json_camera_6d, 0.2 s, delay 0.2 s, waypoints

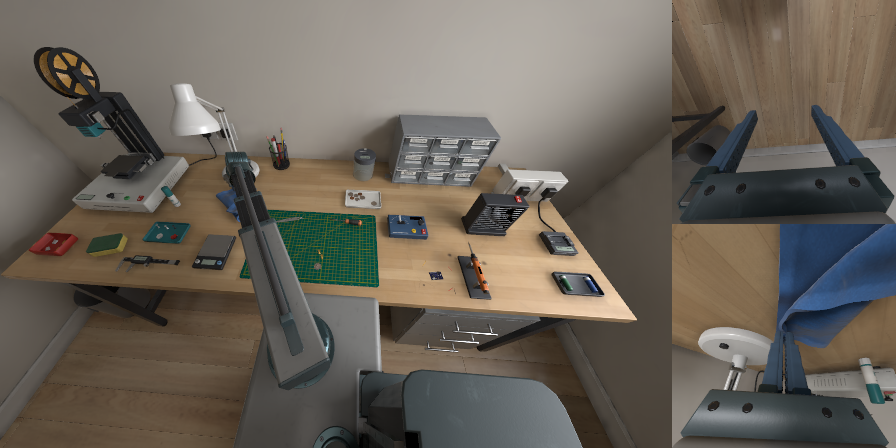R -433 -157 965, -42 23 88, -67 58 -47, 3. L -843 581 423, 0 63 78, -7 78 -63, 80. Camera 684, 0 -63 -78
{"right": {"position": [-0.433, -0.157, 0.965], "rotation": [0.613, 0.785, 0.089, -0.671, 0.576, -0.466], "gripper": 0.003}, "left": {"position": [-0.843, 0.581, 0.423], "rotation": [0.997, 0.054, -0.045, -0.071, 0.776, -0.626], "gripper": 0.080}}

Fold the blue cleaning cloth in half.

{"right": {"position": [-0.434, -0.155, 0.967], "rotation": [0.625, 0.778, 0.066, -0.670, 0.578, -0.467], "gripper": 0.032}, "left": {"position": [-0.843, 0.581, 0.422], "rotation": [0.997, 0.055, -0.044, -0.071, 0.777, -0.626], "gripper": 0.080}}
